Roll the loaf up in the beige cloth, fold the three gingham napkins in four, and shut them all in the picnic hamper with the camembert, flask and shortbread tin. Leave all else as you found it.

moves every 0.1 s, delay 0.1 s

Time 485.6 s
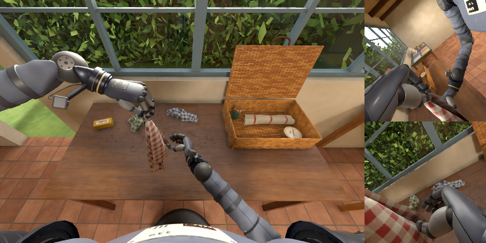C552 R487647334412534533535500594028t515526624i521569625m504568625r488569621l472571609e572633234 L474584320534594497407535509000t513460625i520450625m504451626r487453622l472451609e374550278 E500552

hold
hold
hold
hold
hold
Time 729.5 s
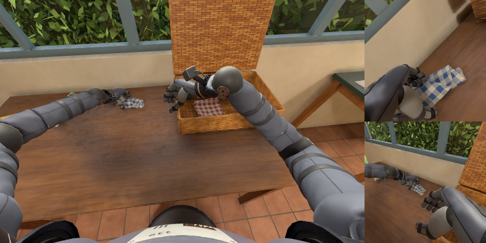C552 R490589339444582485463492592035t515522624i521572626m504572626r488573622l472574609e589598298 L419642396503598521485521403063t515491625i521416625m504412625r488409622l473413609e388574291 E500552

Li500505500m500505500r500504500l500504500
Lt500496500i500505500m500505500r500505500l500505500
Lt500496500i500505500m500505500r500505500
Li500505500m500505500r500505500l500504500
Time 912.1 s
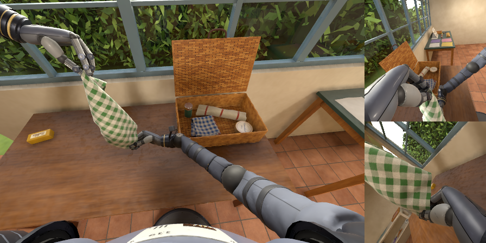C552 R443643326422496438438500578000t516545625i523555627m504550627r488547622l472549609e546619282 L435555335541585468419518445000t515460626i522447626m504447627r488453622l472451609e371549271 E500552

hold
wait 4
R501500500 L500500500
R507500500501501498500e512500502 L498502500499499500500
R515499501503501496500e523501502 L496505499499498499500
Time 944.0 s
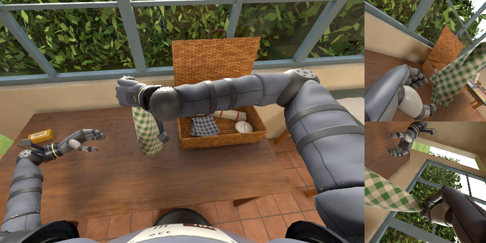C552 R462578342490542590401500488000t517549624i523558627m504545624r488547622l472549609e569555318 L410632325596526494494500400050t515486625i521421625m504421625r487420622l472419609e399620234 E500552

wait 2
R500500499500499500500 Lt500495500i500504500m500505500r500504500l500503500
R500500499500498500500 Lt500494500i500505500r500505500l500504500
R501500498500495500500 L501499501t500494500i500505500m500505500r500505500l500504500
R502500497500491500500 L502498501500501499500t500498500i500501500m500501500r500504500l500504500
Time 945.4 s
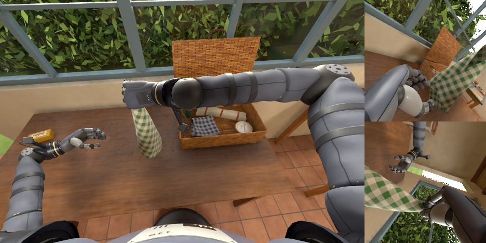C552 R462577339461542582410500457000t517549624i523557627m504545625r488547622l472549609e583550315 L413630326597524492492500400033t515476624i521428625m504428625r488427622l472425609e400621235 E500552

R502500497500487500500 L503497501
R502500496500488500500 L502498501
R502500497500488500500 L502498501500501499500
R501500497500487500500 L503498501
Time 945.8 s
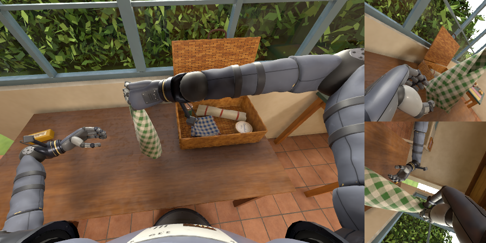C552 R462578337446542573420500441000t516549624i523557627m504545625r488547622l472549609e586541313 L414629326597523491490500400035t515478624i521428625m504428625r488427622l472425609e400621236 E500552

R501499497500487500500 L503498501
R501499497500488500500 L503498501500500499500
R501500497500488499500 L502497501500501499500
R501500497499488499500 L502497501500501499500
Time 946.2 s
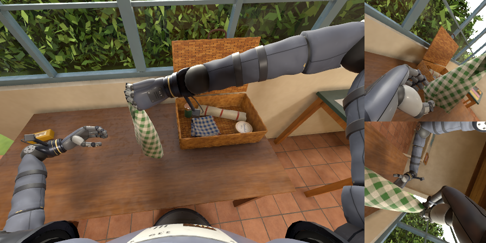C552 R463577335432541561433500425000t516549624i523557627m504545625r488547622l472549609e582524310 L415628327597522490490500401035t515478624i521428625m504428625r488427622l472425609e400621237 E500552

R501500497499488500500 L502498501
R501500497500487500500 L503498501500501499500
R502500497500487500500 L503497501
R501500498500488500500 L503497501500501499500
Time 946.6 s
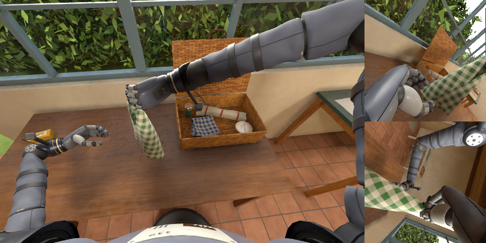C552 R463577333422542547448500414000t516549624i523557627m504545625r488547622l472549609e576516308 L416627327597520488488500401035t515478624i521428625m504428625r488427622l472425609e400621238 E500552

R501501497500488500500 L503498501
R501500497500488499500e493505503 L503498501
R501500497500488499500e496511505 L503497501500501499500
R501500498500487500500e496513507 L503497501
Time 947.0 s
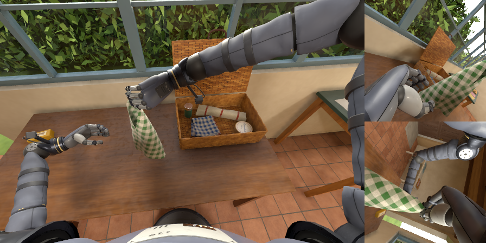C552 R463577331415542532465500406000t516549624i523557627m504545625r488547622l472549609e572515309 L417626327597520487487500401035t515478624i521428625m504428625r488427622l472425609e400621238 E500552

R501500498500487500500e495513507 L503498502
R500500498500488500500e495514507 L503499501500501499500
R500500497500489500500e495515507 L502498501
R500500498500490500500e496514506 L502498500
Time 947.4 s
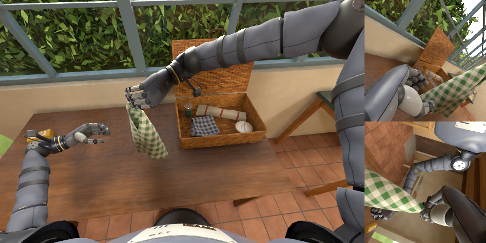C552 R463577330411542515483500401000t516549624i523557627m504545625r488547622l472549609e570520312 L418625328597518486486501401035t515478624i521428625m504428625r488427622l472425609e400621239 E500552

R500500498500493500500 L502499500
R500499499500496500500e499508503 L501499500
hold
R500500500
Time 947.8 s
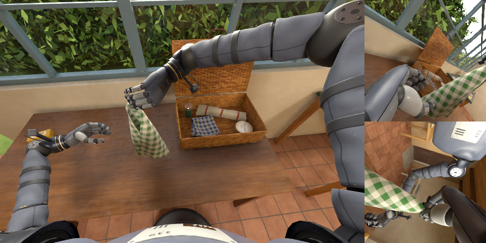C552 R463577329409542506494500400000t516549624i523557627m504545625r488547622l472549609e569525314 L419624328597518486485501401035t515478624i521428625m504428625r488427622l472425609e401621239 E500552

hold
hold
hold
hold
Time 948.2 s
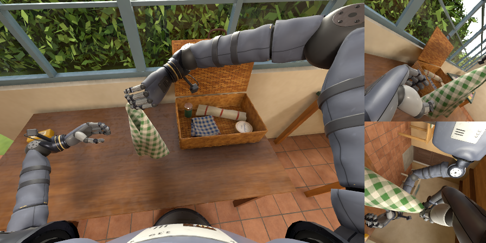C552 R463577329409542505494500400000t516549624i523557627m504545625r488547622l472549609e569526314 L419624328597518486485501401035t515478624i521428625m504428625r488427622l472425609e401621239 E500552

hold
hold
hold
hold
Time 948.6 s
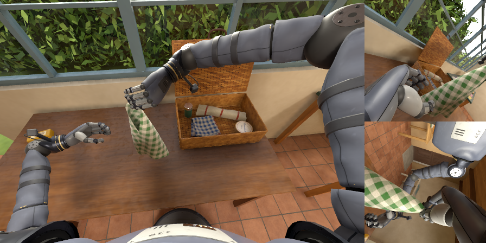C552 R463577329409542505494500400000t516549624i523557627m504545625r488547622l472549609e569526314 L419624328597518486485501401035t515478624i521428625m504428625r488427622l472425609e400621239 E500552

hold
hold
hold
hold
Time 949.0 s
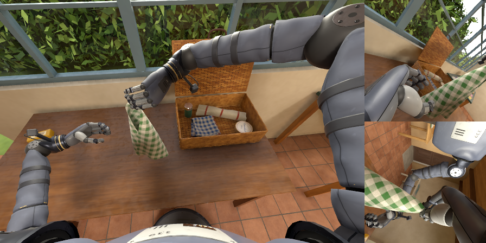C552 R463577329409542505494500400000t516549624i523557627m504545625r488547622l472549609e569526314 L419624328597518486485501401035t515478624i521428625m504428625r488427622l472425609e401621239 E500552

hold
Lr500501500
L501499500t500495500i500504500m500504500r500506500l500505500
R500500501e503505501 L502498500
R499500503e502508502 L504496500499498500500i500504500m500504500l500505500
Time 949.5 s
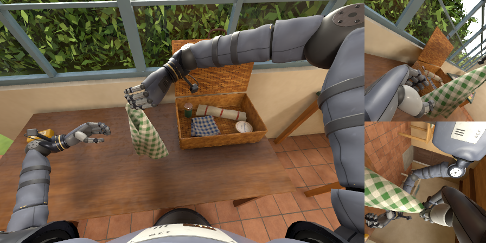C552 R463577329409542505494500400000t516549624i523557627m504545625r488547622l472549609e569526314 L419624328597518486485501401031t515476624i521430625m504431625r487431622l472428609e401621239 E500552

R499500505e500509503 L507493500499495500500t500499500i501500500m501500500
R499499506e498505502 L509491499500494500500t500493499i500503500m500502500
R498500506e497503501 L509489499501494499500t500499500i500501500m500501500
R498500506e495502501 L509489500500494499500t500493498i499504499m500503499
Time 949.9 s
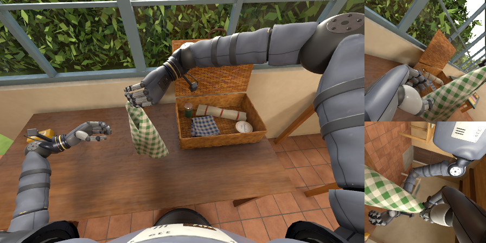C552 R462577331409542505494500400000t516549624i523557627m504545625r488547622l472549609e569529315 L422621328598518492492500400023t515470624i521433625m504433625r488433622l472431609e402622236 E500552

R498500507 L509490500500494500500t500503500i500501500m500500501
R498499508 L510490500500494500500t500503501i500500501m500500501
R498500507 L510489500500494500500
R498500507 L510490499500494500500
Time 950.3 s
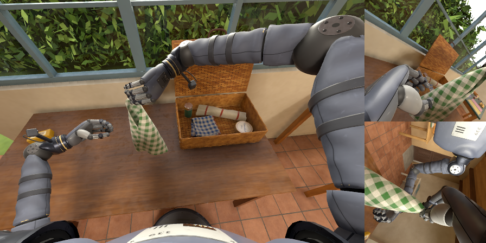C552 R461577334409542505494500400000t516549624i523557627m504545625r488547622l472549609e567530315 L426616329598518501501500400023t515472624i521434626m504434626r488433622l472431609e405624231 E500552

R498500506 L510490499500494500500
R498499506 L509490500500495500500
R498500507 L509489500500495500500
R498500507 L509490500500494499500
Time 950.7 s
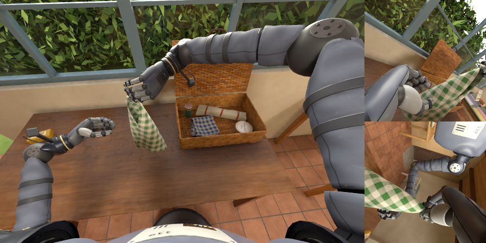C552 R460577337409542505494500400000t516549624i523557627m504545625r488547622l472549609e564531316 L430612329598518509509500400024t515473625i521434626m504434626r488433622l472431609e407625227 E500552

R498500507 L510490500500494500500
R498500506 L510490499500494500500
R498500507 L510490499500494500500
R498500507 L510489500500494500500
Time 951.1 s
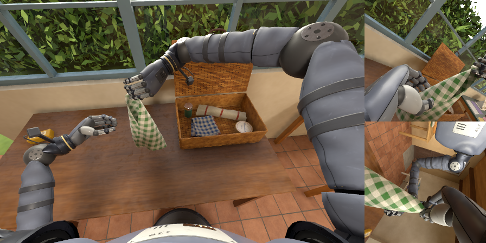C552 R459577340409542505494500400000t516549624i523557627m504545625r488547622l472549609e562532316 L434607329597518518518500402024t515473625i521434626m504434626r488433622l472431609e410625223 E500552

R498500507 L510489500500494500500
R498500507 L510490500500494500500
R498500507 L510490500500494499500
R499500506 L510490499500494499500
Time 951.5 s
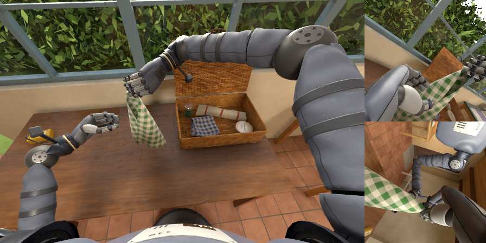C552 R459577343409542505494500400000t516549624i523557627m504545625r488547622l472549609e559534317 L438603330595518527527500404024t515473625i521434626m504434626r488433622l472431609e413626221 E500552

R498500506 L509490499500494500500
R498500507 L509489500500495500500
R498500507 L510489500501495500500
R498500507 L510490500501494500500
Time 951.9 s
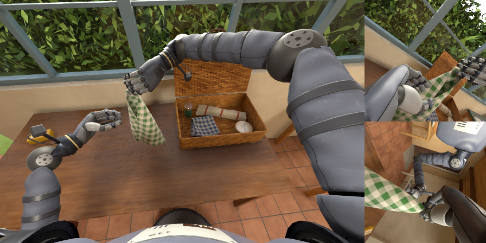C552 R458577346409542505494500400000t516549624i523557627m504545625r488547622l472549609e557535317 L442598330592517535535500406024t515473625i521434626m504434626r488433622l472431609e415627219 E500552

R498500505 L508492500500495500500
R499499503 L505494500500497500500
R500499502 L503497499
L501499499500499500500
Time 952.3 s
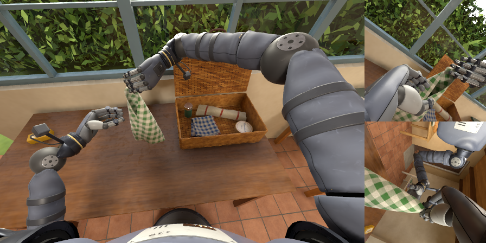C552 R457577348409542505494500400000t516549624i523557627m504545625r488547622l472549609e554537317 L445595330590517540541500409024t515473625i521434626m504434626r488433622l472431609e419628219 E500552

hold
R500500500
hold
hold
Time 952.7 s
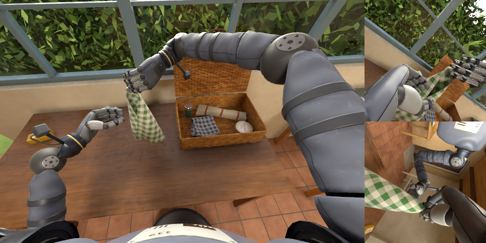C552 R457577348409542505494500400000t516549624i523557627m504545625r488547622l472549609e554537317 L445595330590517541542500409024t515473625i521434626m504434626r488433622l472431609e420628219 E500552

hold
hold
hold
hold
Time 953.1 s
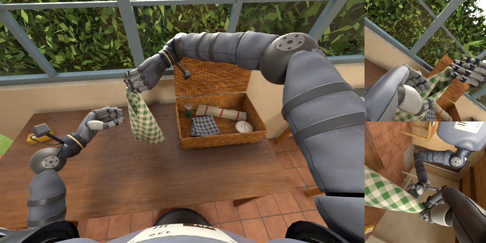C552 R457577348409542505494500400000t516549624i523557627m504545625r488547622l472549609e554537317 L445595330590517541542500409024t515473625i521434626m504434626r488433622l472431609e420628219 E500552

hold
hold
hold
hold
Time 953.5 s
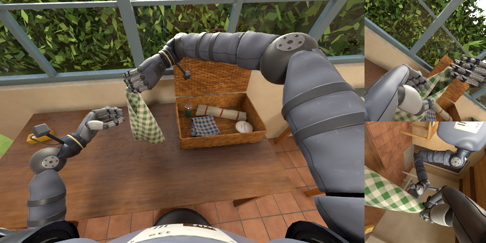C552 R457577348409542505494500400000t516549624i523557627m504545625r488547622l472549609e554537317 L445595330590517541542500409024t515473625i521434626m504434626r488433622l472431609e420628219 E500552

hold
hold
hold
hold
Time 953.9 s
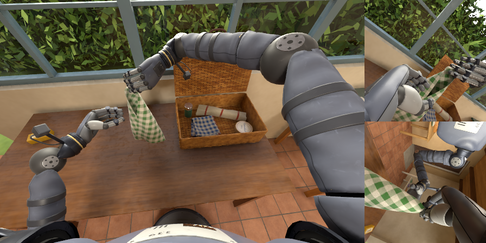C552 R457577348409542505494500400000t516549624i523557627m504545625r488547622l472549609e554537317 L445595330590517541542500409024t515473625i521434626m504434626r488433622l472431609e420628219 E500552

hold
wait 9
L504499502
L507498503
L510496505
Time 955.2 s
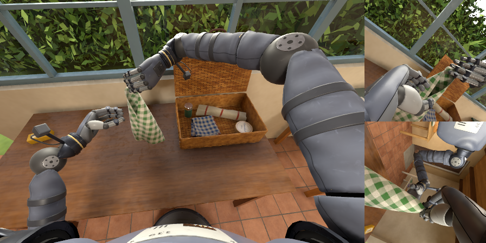C552 R457577348409542505494500400000t516549624i523557627m504545625r488547622l472549609e554537317 L446595330590517541542500409024t515473625i521434626m504434626r488433622l472431609e420628219 E500552

L512496506
L514495507
L513496506
L511497507
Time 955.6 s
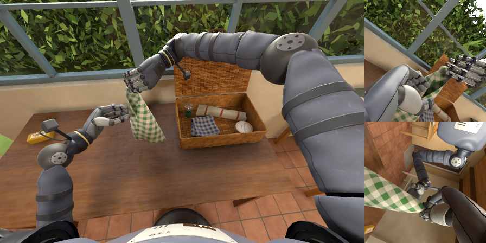C552 R457577348409542505494500400000t516549624i523557627m504545625r488547622l472549609e554537317 L451594333590517541542500409024t515473625i521434626m504434626r488433622l472431609e422630223 E500552

L508498508
L506498508
L506499508
L506500508
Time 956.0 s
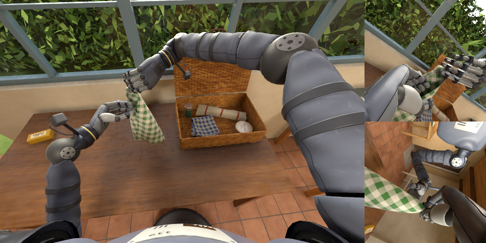C552 R457577348409542505494500400000t516549624i523557627m504545625r488547622l472549609e554537317 L454592336590517541542500409024t515473625i521434626m504434626r488433622l472431609e424631228 E500552

L507500507
L508500504
L509500502
L510500502e501500502
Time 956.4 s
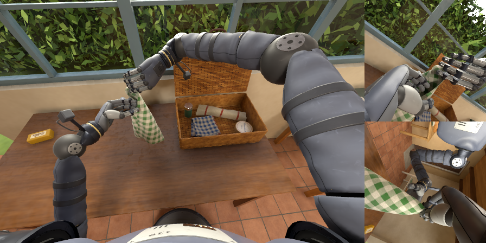C552 R457577348409542505494500400000t516549624i523557627m504545625r488547622l472549609e554537317 L457592339590517541542500409024t515473625i521434626m504434626r488433622l472431609e426632231 E500552

L510500502e496499502
L508500501e494498501
L505500501e494498500
L503500500
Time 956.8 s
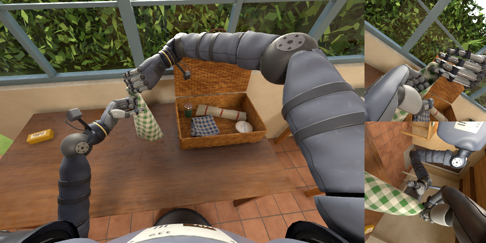C552 R457577348409542505494500400000t516549624i523557627m504545625r488547622l472549609e554537317 L461593340590517541542500409024t515473625i521434626m504434626r488433622l472431609e425632232 E500552

hold
hold
L500500500
hold
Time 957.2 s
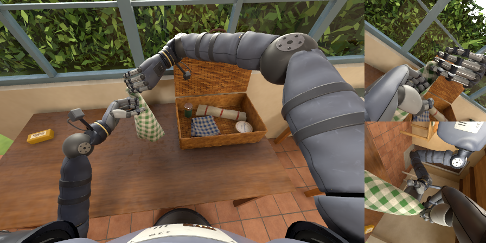C552 R457577348409542505494500400000t516549624i523557627m504545625r488547622l472549609e554537317 L462593340590517541542500409024t515473625i521434626m504434626r488433622l472431609e425632232 E500552

hold
hold
hold
hold
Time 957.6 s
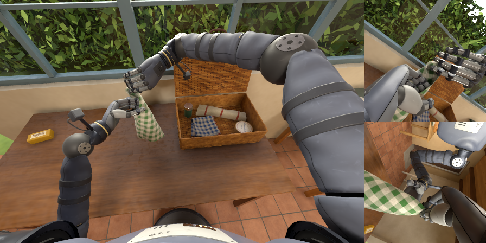C552 R457577348409542505494500400000t516549624i523557627m504545625r488547622l472549609e554537317 L462593340590517541542500409024t515473625i521434626m504434626r488433622l472431609e425632232 E500552

hold
hold
hold
hold
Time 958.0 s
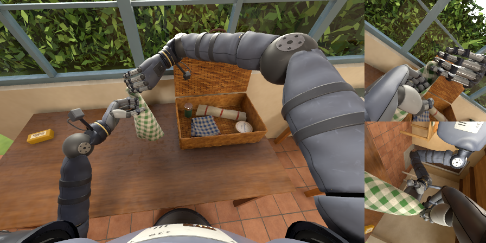C552 R457577348409542505494500400000t516549624i523557627m504545625r488547622l472549609e554537317 L462593340590517541542500409024t515473625i521434626m504434626r488433622l472431609e425632232 E500552

hold
hold
hold
hold
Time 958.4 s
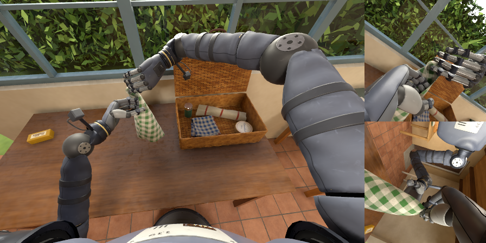C552 R457577348409542505494500400000t516549624i523557627m504545625r488547622l472549609e554537317 L462593340590517541542500409024t515473625i521434626m504434626r488433622l472431609e425632232 E500552

hold
hold
hold
hold
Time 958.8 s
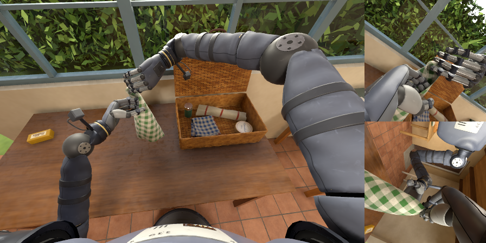C552 R457577348409542505494500400000t516549624i523557627m504545625r488547622l472549609e554537317 L462593340590517541542500409024t515473625i521434626m504434626r488433622l472431609e425632232 E500552

hold
hold
hold
L502500499
L503501499
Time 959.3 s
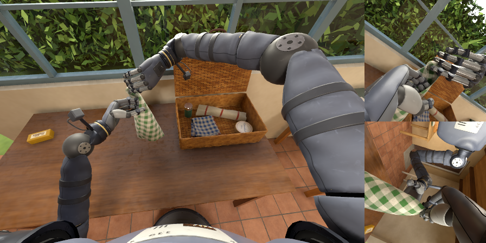C552 R457577348409542505494500400000t516549624i523557627m504545625r488547622l472549609e554537317 L462593340590517541542500409024t515473625i521434626m504434626r488433622l472431609e425632232 E500552

L505503498
L506504498
L505507498500501500500
L502510498
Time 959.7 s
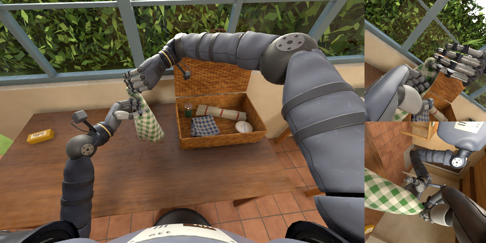C552 R457577348409542505494500400000t516549624i523557627m504545625r488547622l472549609e554537317 L464594339590517541542500409024t515473625i521434626m504434626r488433622l472431609e426632231 E500552

L500512498500501500500
L499513498500501500500
L499513498500501500500
L499513498500502500500
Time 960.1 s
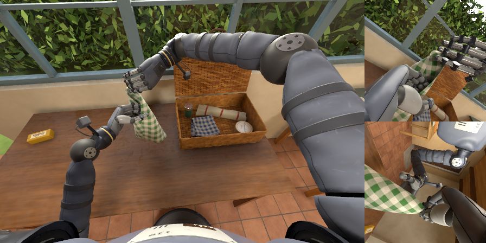C552 R457577348409542505494500400000t516549624i523557627m504545625r488547622l472549609e554537317 L464599339590517540540500408024t515473625i521434626m504434626r488433622l472431609e425631227 E500552

L499514498
L498514498500501500500
L498513498500501500500
L498513498500502500500
